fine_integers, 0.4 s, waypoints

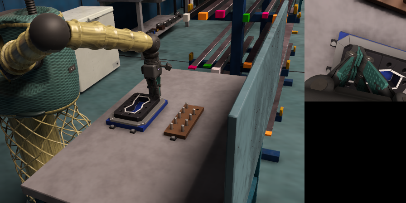R 645 -60 78, 2 0 -100, -15 -99 0, 0. Base. Camera 1035 -1237 687, -29 84 -47, 95 29 -8
64514,-5970,7806,31302,-2426,291,0,0,0,0

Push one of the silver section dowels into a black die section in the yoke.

64615,-6060,5192,31336,-2399,78,45,0,1,0
